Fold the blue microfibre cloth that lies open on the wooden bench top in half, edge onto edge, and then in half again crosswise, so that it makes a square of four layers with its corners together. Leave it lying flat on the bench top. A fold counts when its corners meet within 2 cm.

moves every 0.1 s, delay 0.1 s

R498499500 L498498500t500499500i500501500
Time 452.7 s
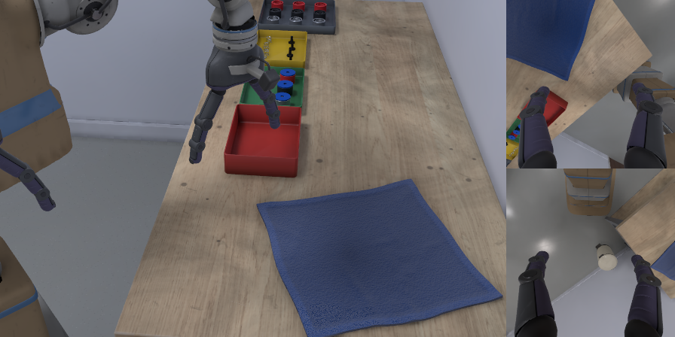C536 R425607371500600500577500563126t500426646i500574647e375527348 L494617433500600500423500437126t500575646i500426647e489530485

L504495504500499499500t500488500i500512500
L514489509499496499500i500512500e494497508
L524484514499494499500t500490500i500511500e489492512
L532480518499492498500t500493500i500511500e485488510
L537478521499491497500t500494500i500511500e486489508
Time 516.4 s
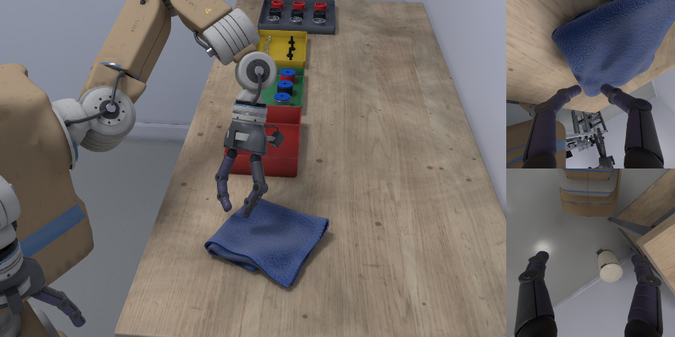C536 R425660372500600500577500563126t500426646i500574647e380586342 L492661448486587452569474432030t500524646i500477646e457587519

L499478496507512492500i500501500e510493491
L505484491508514492500e520491484
L511489486508514491500e523486477
L515493482507514491500e522480471
L516495481508514491500e520478467
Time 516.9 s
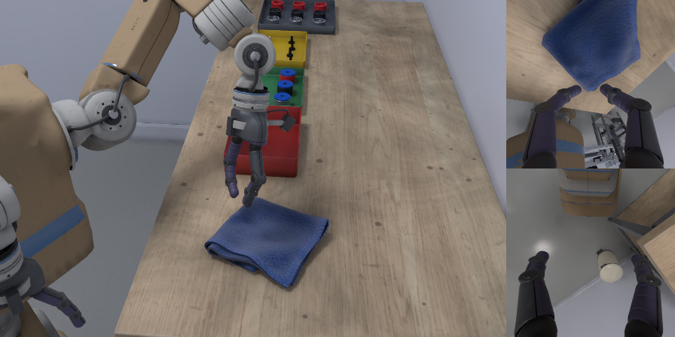C536 R425660371500600500577500563126t500426646i500574647e380586343 L495653444491594468548476415029t500523646i500478646e463583513

L515497481508514491500e520483467
L514498482507514490500e519489469
L513499483507514490500e518491470
L513501483507513491500e516493470
L513503482507514491500e516494468
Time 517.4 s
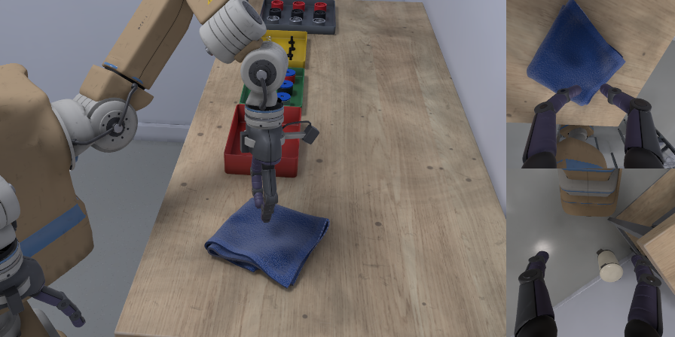C536 R425660371500600500577500563126t500426646i500574647e380586343 L504653435500599484520484403029t500523646i500478646e473574496

L514505481508514490500e516496467
L515507480508513490500e517499466
L515509479507513491500e518503466
L514511482505511493500e518507472
L510512487503507495500e515509480
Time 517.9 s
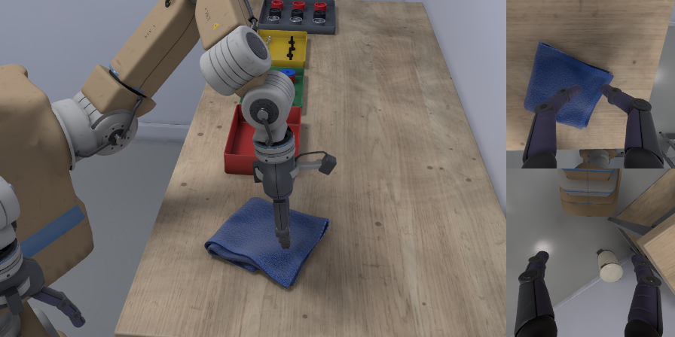C536 R425660371500600500577500563126t500426646i500574647e380586343 L513657424514599497493498400029t500523646i500478646e482572477

L505508493501504497500e510507489
hold
hold
hold
L497508501500502500500e508509501
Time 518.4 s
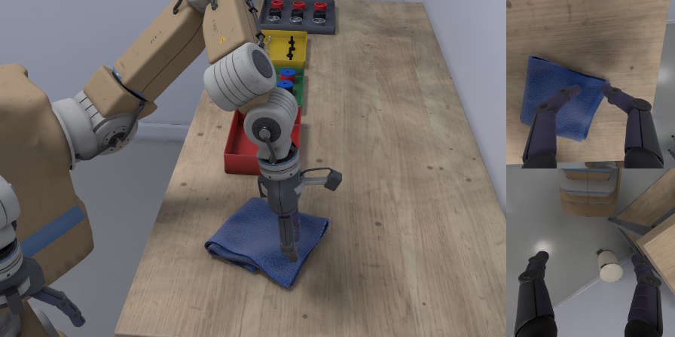C536 R425660372500600500577500563126t500426646i500574647e380586343 L516660422517599498488500401029t500523646i500478646e486575473

L496517502500505500500e514516503
L497518502500506499500e513515503
L497515502500505499500
L496508501
hold
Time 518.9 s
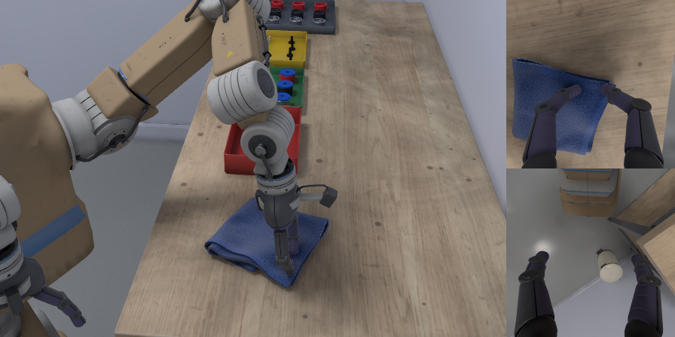C536 R425660372500600500577500563126t500426646i500574647e380586343 L515669422517598497480500402029t500523646i500478646e491580474

hold
Lt500497499i500504499
L499499500t500493498i500510497
L499501500500501500500t500500501i500500501
L499503500t500503501
L499504500
